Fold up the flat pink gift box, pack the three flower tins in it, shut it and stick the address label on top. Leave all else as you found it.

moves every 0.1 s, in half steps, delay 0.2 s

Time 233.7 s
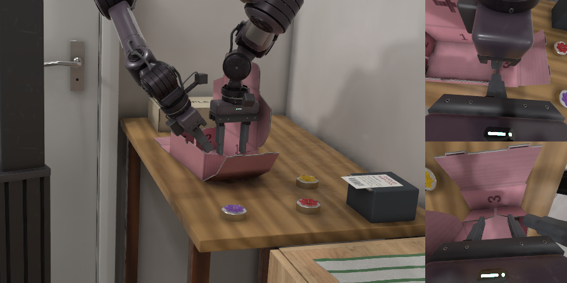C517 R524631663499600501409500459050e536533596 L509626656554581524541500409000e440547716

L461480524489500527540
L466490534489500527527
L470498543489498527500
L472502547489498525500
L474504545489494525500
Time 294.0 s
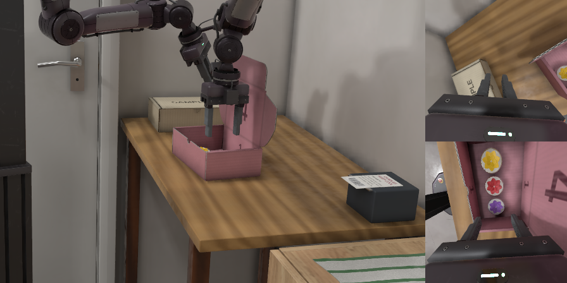C517 R518623674500600499591500541065e529517611 L509605755543588519480530407024e411562699

R526500493 L524498495 B490511498
R524498493502498500500 L520498495 B490511498
R524498495 L520498495 B490510497
R522498495 L518498493 B491509497
R518498495 L516498493500498500500 B493508498
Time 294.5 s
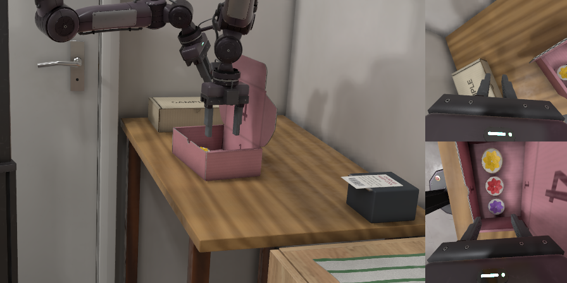C517 R518623674500600500591501541065e522516610 L509605755543588519480530407024e408561703

R516498497 L516496495 B494507499
R514500497 L512498497 B494506499
R510500496 L508498496 B495505499
R504498496 L504496494 B497503499
R502496496 L502496496
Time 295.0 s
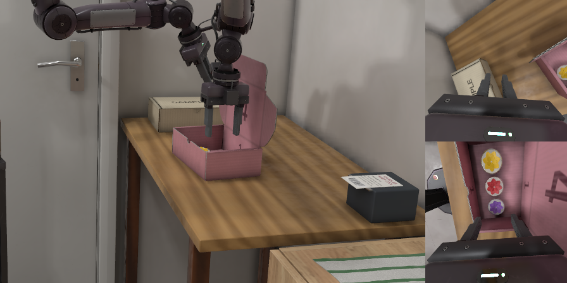C517 R518623675499600500591501541065e516516610 L509605755543589518480529407024e406560706

hold
R502500496500498500500
hold
hold
hold
